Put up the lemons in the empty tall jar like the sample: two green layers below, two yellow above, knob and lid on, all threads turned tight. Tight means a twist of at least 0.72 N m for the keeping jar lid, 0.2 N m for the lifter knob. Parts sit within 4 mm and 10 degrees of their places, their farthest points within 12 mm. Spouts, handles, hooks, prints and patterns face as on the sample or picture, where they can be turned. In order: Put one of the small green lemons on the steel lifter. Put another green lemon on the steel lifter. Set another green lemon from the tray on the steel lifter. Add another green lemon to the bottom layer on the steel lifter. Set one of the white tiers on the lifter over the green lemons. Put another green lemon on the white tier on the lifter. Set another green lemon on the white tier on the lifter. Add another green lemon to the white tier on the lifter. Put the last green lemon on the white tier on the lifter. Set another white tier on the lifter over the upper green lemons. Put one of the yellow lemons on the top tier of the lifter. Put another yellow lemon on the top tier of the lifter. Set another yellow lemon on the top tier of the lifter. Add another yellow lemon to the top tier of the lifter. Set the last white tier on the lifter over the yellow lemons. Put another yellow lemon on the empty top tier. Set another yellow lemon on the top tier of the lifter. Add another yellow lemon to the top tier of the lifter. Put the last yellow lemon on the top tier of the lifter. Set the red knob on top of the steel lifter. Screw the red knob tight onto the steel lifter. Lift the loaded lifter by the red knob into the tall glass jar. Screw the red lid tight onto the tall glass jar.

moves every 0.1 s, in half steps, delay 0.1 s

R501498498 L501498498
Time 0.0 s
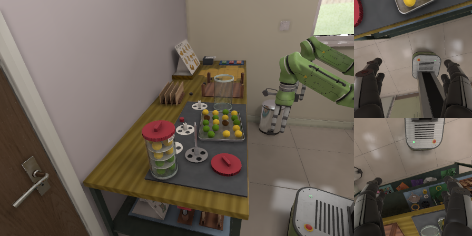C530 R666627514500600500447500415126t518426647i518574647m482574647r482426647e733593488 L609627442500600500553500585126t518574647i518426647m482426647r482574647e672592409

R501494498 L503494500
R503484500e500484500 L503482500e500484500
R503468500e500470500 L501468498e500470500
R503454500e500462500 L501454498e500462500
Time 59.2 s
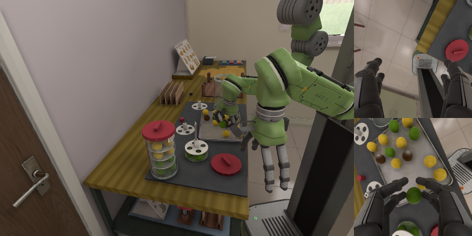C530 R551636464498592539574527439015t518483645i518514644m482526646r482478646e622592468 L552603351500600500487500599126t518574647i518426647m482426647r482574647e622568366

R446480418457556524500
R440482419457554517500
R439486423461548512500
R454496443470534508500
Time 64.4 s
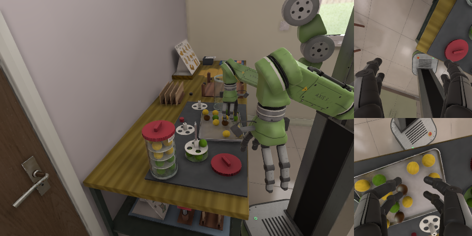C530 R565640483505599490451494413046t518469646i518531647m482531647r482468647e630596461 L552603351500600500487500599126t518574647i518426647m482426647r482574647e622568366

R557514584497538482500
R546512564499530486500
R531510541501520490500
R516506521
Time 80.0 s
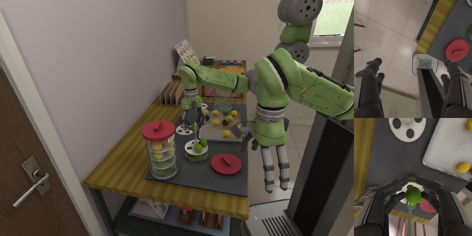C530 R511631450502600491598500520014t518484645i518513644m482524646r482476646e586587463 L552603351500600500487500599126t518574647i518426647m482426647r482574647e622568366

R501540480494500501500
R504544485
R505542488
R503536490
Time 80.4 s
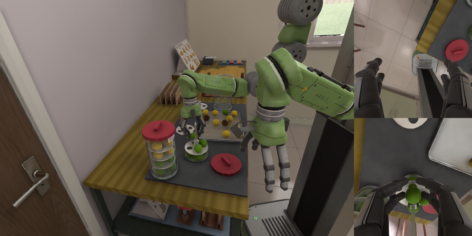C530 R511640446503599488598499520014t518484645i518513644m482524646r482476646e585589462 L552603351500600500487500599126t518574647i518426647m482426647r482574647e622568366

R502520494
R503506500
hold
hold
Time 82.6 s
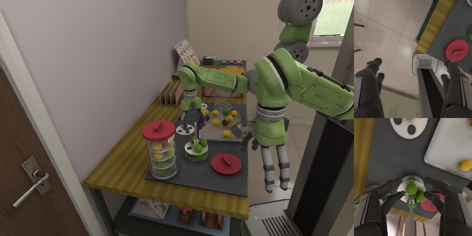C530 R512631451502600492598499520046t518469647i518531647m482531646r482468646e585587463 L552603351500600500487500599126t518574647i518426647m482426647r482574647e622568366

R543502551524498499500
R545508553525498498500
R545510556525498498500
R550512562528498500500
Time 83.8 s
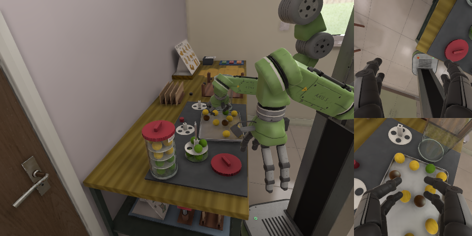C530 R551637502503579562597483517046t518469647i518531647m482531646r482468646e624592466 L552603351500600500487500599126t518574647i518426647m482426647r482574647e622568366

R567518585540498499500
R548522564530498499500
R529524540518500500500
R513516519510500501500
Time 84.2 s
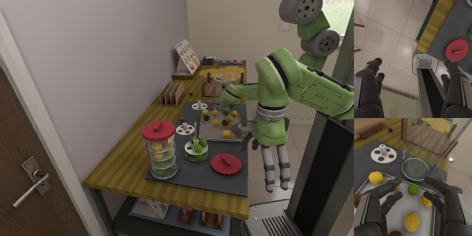C530 R564641518503561579597478513046t518469647i518531647m482531646r482468646e637593465 L552603351500600500487500599126t518574647i518426647m482426647r482574647e622568366

R503506505
hold
hold
R502516510
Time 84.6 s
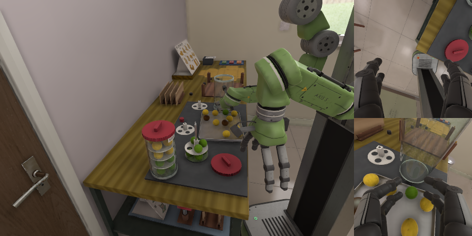C530 R564642520503559581597478512046t518469647i518531647m482531646r482468646e638593465 L552603351500600500487500599126t518574647i518426647m482426647r482574647e622568366

R503534518
R502538523
R500534518
R502522510
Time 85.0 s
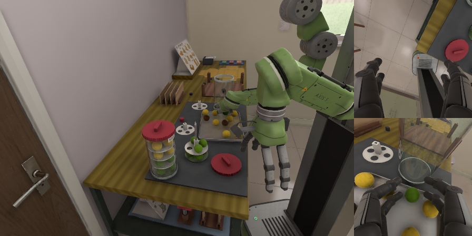C530 R564649524503559581597478512046t518469647i518531647m482531646r482468646e637594463 L552603351500600500487500599126t518574647i518426647m482426647r482574647e622568366

hold
hold
hold
R502500501t500505500i500495500m500495500r500505500
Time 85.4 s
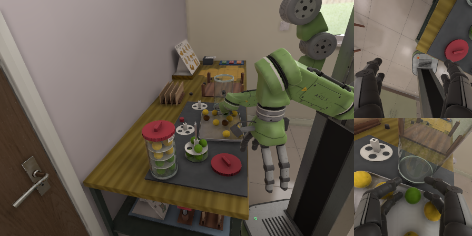C530 R565651524503559581597478512046t518469647i518531647m482531646r482468646e636595463 L552603351500600500487500599126t518574647i518426647m482426647r482574647e622568366

Rt500510500i500489500m500489500r500511500
Rt500503499i500495499m500495499r500505499
Rt500501500i500499500m500499500r500501500
Rt500503500i500497500
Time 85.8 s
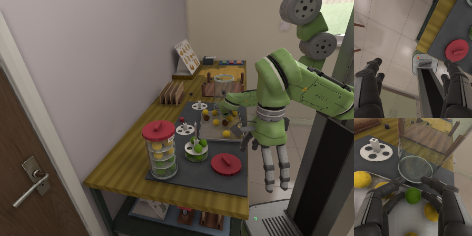C530 R564651525503559581597478512033t518476646i518524646m482526646r482474646e636595463 L552603351500600500487500599126t518574647i518426647m482426647r482574647e622568366

R501500498t500503500i500496500m500495500r500504500
Rt500506499i500490498m500490498r500510498
Rt500505498i500491497m500488497r500511497
Rt500506498i500492497m500488497r500512497
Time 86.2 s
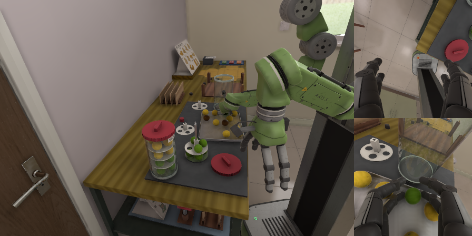C530 R564651524503559581597478513024t518479646i518519645m482525647r482475646e636595463 L552603351500600500487500599126t518574647i518426647m482426647r482574647e622568366

Ri500495499m500489497
R502496501t500502500i500498500
R502488501
R502472501
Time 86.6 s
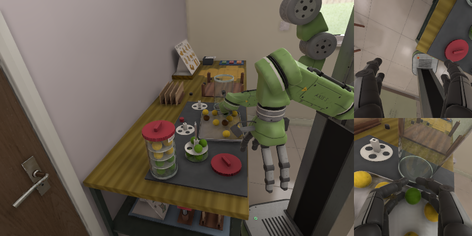C530 R564651524503559581597478513013t518484644i518513644m482524646r482476646e636595463 L552603351500600500487500599126t518574647i518426647m482426647r482574647e622568366

R501458498
R500454497498498499500t500495502i500508503m500496500r500504500
R498460493498498496500m500495500r500505500
R486472473495494491500r500506500
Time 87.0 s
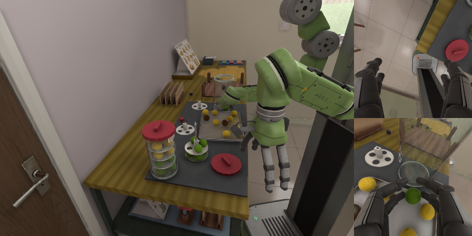C530 R564642524503560580596477514019t518482646i518516645m482525647r482475647e638593463 L552603351500600500487500599126t518574647i518426647m482426647r482574647e622568366

R473482449489486485500m500493500r500507500
R456486427482478477500m500492499r500508499
R440488413476470472500r500509499
R425488412472464471500m500491498r500509498
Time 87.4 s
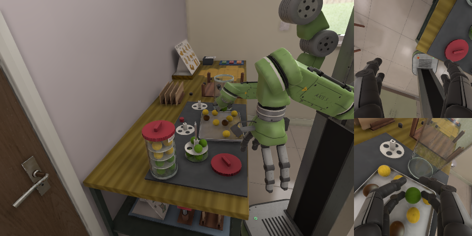C530 R557639511501567574590467528026t518479647i518521647m482525648r482475648e634592466 L552603351500600500487500599126t518574647i518426647m482426647r482574647e622568366

R413486417467458470500m500490497r500510497
R405486429463450469500m500489497r500511497
R399486440459446471500
R398486454455444476500m500488496r500512496
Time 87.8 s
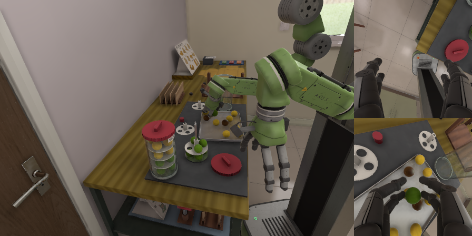C530 R537637494497583555565460564026t518479647i518521647m482525648r482476648e618591466 L552603351500600500487500599126t518574647i518426647m482426647r482574647e622568366

R399484462454444480500
R401484459452444483500m500487496r500513496
R406484450449446486500m500486496r500513496
R418486429451454487500m500486495r500514495
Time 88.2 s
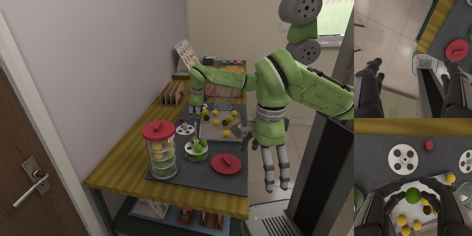C530 R515634483495597522526480594026t518479647i518521647m482524648r482476648e597586466 L552603351500600500487500599126t518574647i518426647m482426647r482574647e622568366

R434488411455462486500m500485495r500515495
R452490395460472485500
R468492385467480486500m500484495r500516495
R482496381475486487500
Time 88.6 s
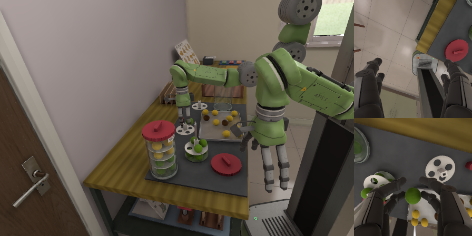C530 R502632462505599490501510600026t518479647i518521647m482524647r482476647e578579467 L552603351500600500487500599126t518574647i518426647m482426647r482574647e622568366

R490498380479492488500m500483494r500517494
R496498392483494489500
R500502409486496491500m500482494r500518494
R503508440489498494500m500481494
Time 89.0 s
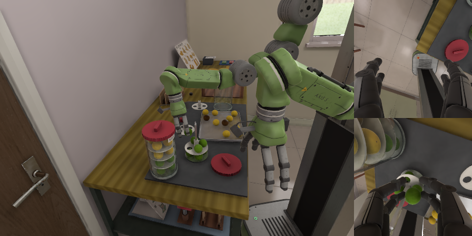C530 R500632437515596478495523597026t518479647i518521647m482524647r482476647e568575461 L552603351500600500487500599126t518574647i518426647m482426647r482574647e622568366

R503518471493498496500r500519494
R503532490r500519493
R506544499m500480493r500520493
R506544502m500479493
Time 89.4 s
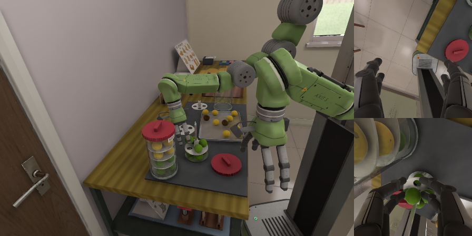C530 R500638430519595474495527596026t518479647i518521647m482524647r482476647e565575458 L552603351500600500487500599126t518574647i518426647m482426647r482574647e622568366

R506538502r500521493
R504522501m500478493
Rm500478492r500522492
Rm500478492
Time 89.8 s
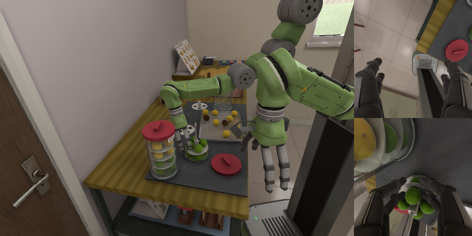C530 R501645431518595474495527596026t518479647i518521647m482523647r482476647e566577458 L552603351500600500487500599126t518574647i518426647m482426647r482574647e622568366

Rm500477492r500523492
Rt500497500i500503500m500480493r500520492
Rt500491500i500509500m500487494r500514493
Rt500490500i500510500m500489495r500511494
Rm500491495r500510495
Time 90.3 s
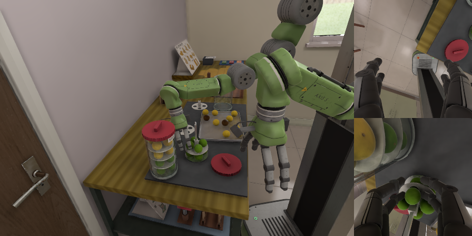C530 R501645431518595474495527596036t518474647i518525647m482523646r482476646e566577458 L552603351500600500487500599126t518574647i518426647m482426647r482574647e622568366

Rm500492496r500509496
Rm500494497r500508497
Rm500495498r500507498
Rm500496499r500505499
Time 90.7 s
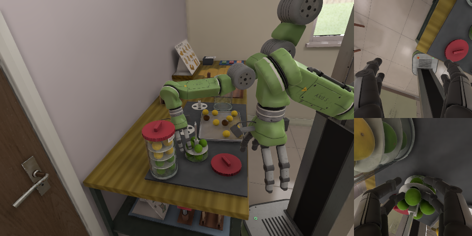C530 R501645431518595474495527596046t518469647i518531647m482525644r482476644e566577458 L552603351500600500487500599126t518574647i518426647m482426647r482574647e622568366

Rm500496500r500504499
Rm500497500r500502500
Rm500498500r500501500
Rm500499500r500500501
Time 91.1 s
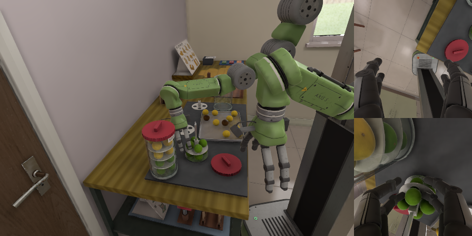C530 R501645431518595474495527596047t518469647i518531647m482525645r482475645e566577458 L552603351500600500487500599126t518574647i518426647m482426647r482574647e622568366

Rm500501501r500499500
Rm500502501r500499500
Rm500503501r500498500
Rm500504501r500498501
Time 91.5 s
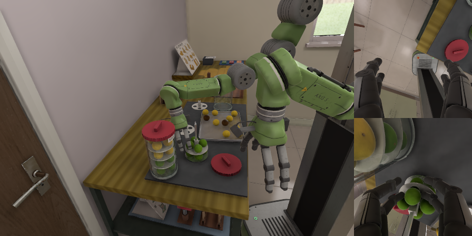C530 R501645431518595474495527596047t518469647i518531647m482525645r482473645e566577458 L552603351500600500487500599126t518574647i518426647m482426647r482574647e622568366

Rm500505502r500497501
Rm500506502r500497501
Rm500507502
Rm500508501
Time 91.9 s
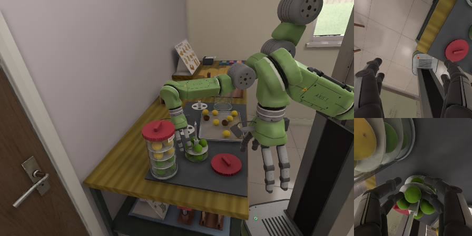C530 R501644431518595474495527596047t518469647i518531647m482526646r482470647e566577458 L552603351500600500487500599126t518574647i518426647m482426647r482574647e622568366

Rm500508501r500499500
Rm500509501
Rm500509502
Rm500509502
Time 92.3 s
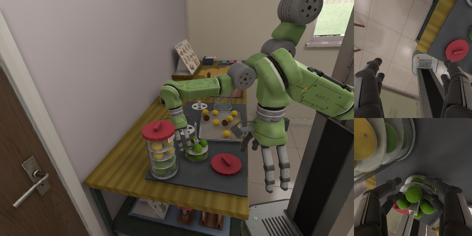C530 R501644431518595474495527596047t518469647i518531647m482528646r482469647e566577458 L552603351500600500487500599126t518574647i518426647m482426647r482574647e622568366

Rm500509502
Rm500510502
hold
R503498503
R502482501m500510501
R499464502
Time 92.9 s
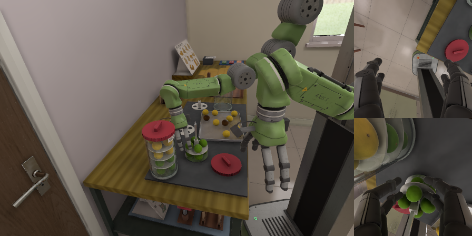C530 R501643431518595474495527596047t518469647i518531647m482534647r482469647e566577458 L552603351500600500487500599126t518574647i518426647m482426647r482574647e622568366

R497450500m500500499
R500448503502502501500m500494499
R504462514504508501500m500493499
R510482532509516502500
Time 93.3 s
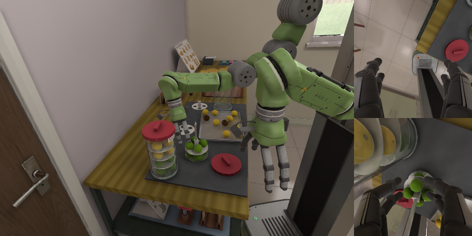C530 R500634431517595475496526596047t518469647i518531647m482535647r482469647e566575458 L552603351500600500487500599126t518574647i518426647m482426647r482574647e622568366

R514494561515530504500
R516500587522544508500
R517504605525554510500
R516506612527560515500
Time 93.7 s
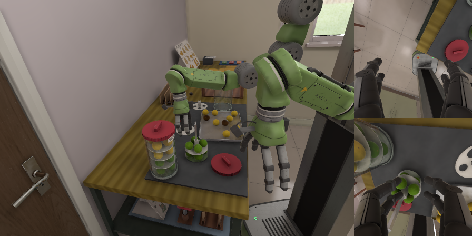C530 R503633446507598484521514597047t518469647i518531647m482532646r482469647e574578462 L552603351500600500487500599126t518574647i518426647m482426647r482574647e622568366

R512510614527562517500
R506512609527562520500
R496514598529564521500
R488516586532562521500
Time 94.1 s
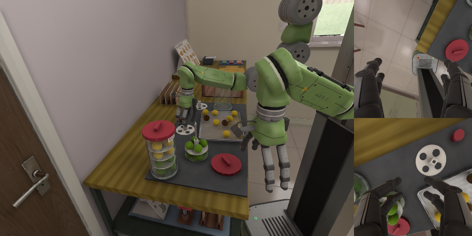C530 R504635471490599504562503578047t518469647i518531647m482532646r482469647e585585466 L552603351500600500487500599126t518574647i518426647m482426647r482574647e622568366

R483518567536556519500
R485516550536548517500
R495512540527538515500
R507506532515526513500
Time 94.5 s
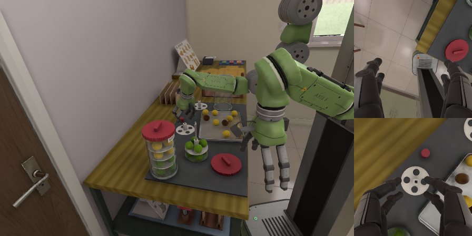C530 R500638486484593533588498548047t518469647i518531647m482532646r482469647e587588466 L552603351500600500487500599126t518574647i518426647m482426647r482574647e622568366

R509502518506514508500
hold
hold
hold
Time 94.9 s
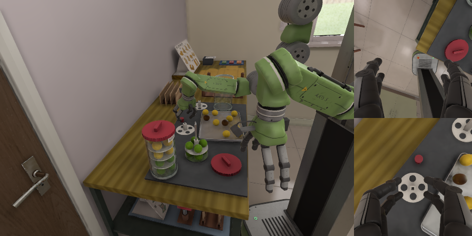C530 R502639490483591539592500539047t518469647i518531647m482532646r482469647e589590466 L552603351500600500487500599126t518574647i518426647m482426647r482574647e622568366

hold
R501502498i500499500r500501500
R502512501t500505500i500495500m500495500r500505500
R501522506
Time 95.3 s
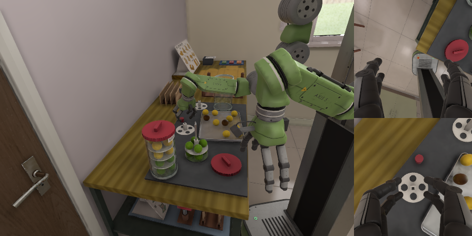C530 R501640490483591539592500539046t518469647i518531647m482532646r482469647e589590466 L552603351500600500487500599126t518574647i518426647m482426647r482574647e622568366

R498532509t500505500i500495500m500495500r500505500
R498536509t500501500m500498500
R498532506t500505499i500492498m500493498r500508498
R499526504t500501500i500498500m500499500r500501500
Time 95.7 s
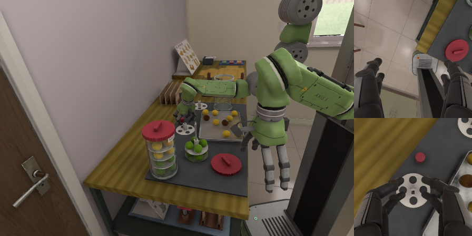C530 R501647491484591539592500539036t518474647i518526647m482527646r482475647e588591466 L552603351500600500487500599126t518574647i518426647m482426647r482574647e622568366

R500514503t500505499i500494499m500494499r500506499
Rt500499501i500503501m500501501r500497501
hold
hold
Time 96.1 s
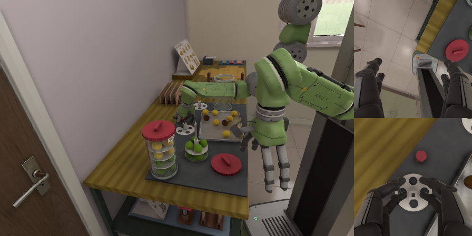C530 R500650492484591539592500539030t518477646i518522646m482523646r482478646e588591466 L552603351500600500487500599126t518574647i518426647m482426647r482574647e622568366

R502500501t500503500i500497500m500498500r500503500
Rt500509500i500490500m500492500r500509500
Rt500506500i500489500m500490500r500511500
Rt500506500i500495500m500496500r500505500
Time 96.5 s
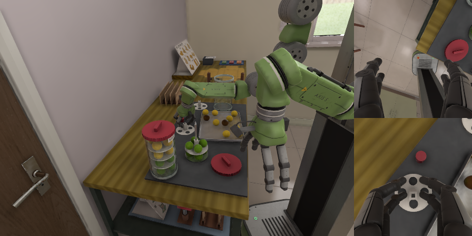C530 R500650492483591539592500539022t518481647i518519647m482520646r482481647e588591466 L552603351500600500487500599126t518574647i518426647m482426647r482574647e622568366

Rt500504500i500496500m500495500r500504500
Rt500504499i500496499m500497499r500504499
Rt500508496i500488495m500489495r500512495
Rt500512494i500482491m500482492r500519491
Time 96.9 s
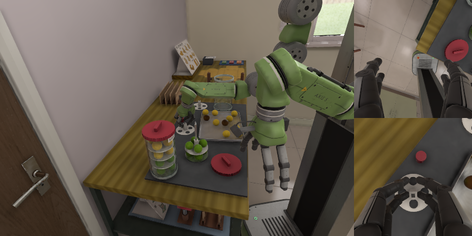C530 R500650492483591539592500539011t518486646i518513646m482516647r482485647e588591466 L552603351500600500487500599126t518574647i518426647m482426647r482574647e622568366

Rt500499501i500502501m500498500r500502500
Rm500498501
R501496498
R501490498m500496500
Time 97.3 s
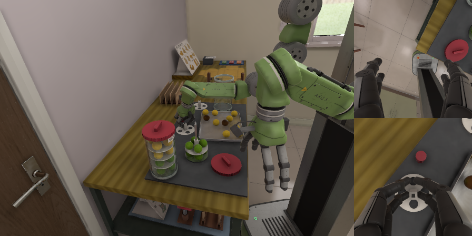C530 R500650492483591539592500539007t518488646i518511646m482516647r482485647e588591466 L552603351500600500487500599126t518574647i518426647m482426647r482574647e622568366

R502474501
R503458500500498500500m500495499r500504499
R506450492498494499500
R510446482497488497500m500495499r500505499
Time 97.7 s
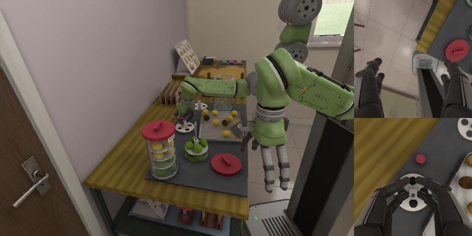C530 R500644491483591538591500540010t518487647i518513647m482515648r482484647e588591466 L552603351500600500487500599126t518574647i518426647m482426647r482574647e622568366

R512434463495474496500
R516426443494462495500m500495498r500506498
R515418432491456495500m500494498
R512416427491452495500r500506498
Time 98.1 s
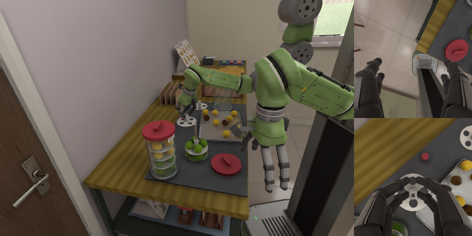C530 R503629482478593530580500559010t518487647i518513647m482515648r482485648e592589465 L552603351500600500487500599126t518574647i518426647m482426647r482574647e622568366

R509416424491448495500m500494498r500506498
R507418423493446496500m500494497r500507497
R505422419493444499500
R505428413494442501500m500493497
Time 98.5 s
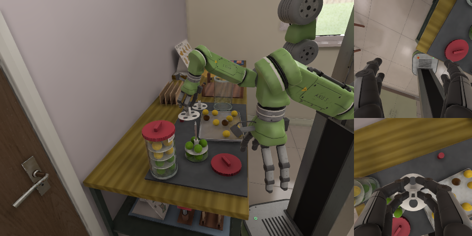C530 R504611465471594515551502586010t518487647i518513647m482515647r482485647e593584463 L552603351500600500487500599126t518574647i518426647m482426647r482574647e622568366

R510438410499438504500r500507497
R517450405501436508500
R524468405502440510500m500492497r500508497
R528488414504446511500
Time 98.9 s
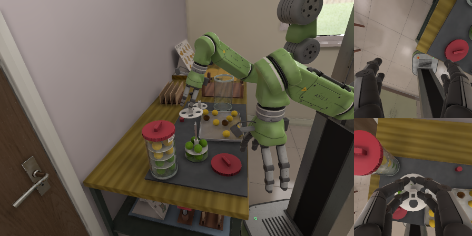C530 R506599444463593499507503600010t518487647i518513647m482515647r482485647e594579460 L552603351500600500487500599126t518574647i518426647m482426647r482574647e622568366

R524506437504460511500
R517516464502476507500m500491497
R509514486500488503500r500509497
R503504497
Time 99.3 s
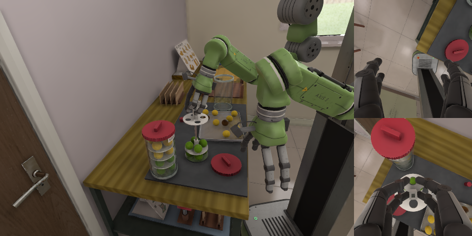C530 R510600432459591492481500598010t518487647i518513647m482515647r482485647e599582459 L552603351500600500487500599126t518574647i518426647m482426647r482574647e622568366

Rm500491496
Rm500490496
R503500500500502500500r500510497
R502504501503506500500
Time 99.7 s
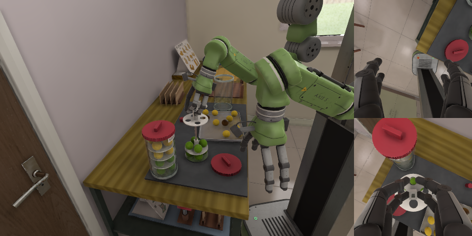C530 R510601431459591492480500598010t518487647i518513647m482514647r482485647e599582459 L552603351500600500487500599126t518574647i518426647m482426647r482574647e622568366

R500510503503508500500
R500516503503506500500m500490496
R502520501r500511496
R502522501m500489496
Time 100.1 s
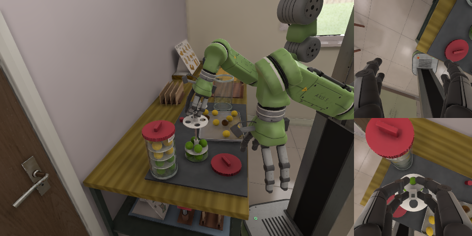C530 R510604432459591495485498599010t518487647i518513647m482514647r482485647e599583459 L552603351500600500487500599126t518574647i518426647m482426647r482574647e622568366

R502522501
R502520501
R503518500r500512496
R503510500
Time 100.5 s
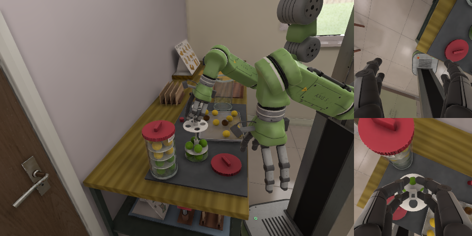C530 R510609432459591495485498599010t518487647i518513647m482514647r482485647e601585459 L552603351500600500487500599126t518574647i518426647m482426647r482574647e622568366

R502504501
Rm500488496r500512495
hold
hold
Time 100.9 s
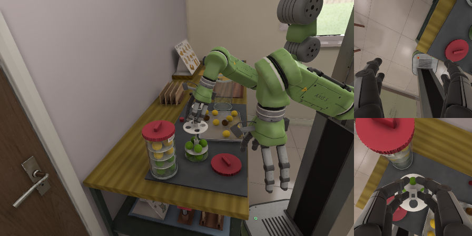C530 R510610432459591495485498599010t518487647i518513647m482514647r482486647e601585460 L552603351500600500487500599126t518574647i518426647m482426647r482574647e622568366

Rr500512495
R502506501m500487496
R502520501r500513495
R504536501500498500500
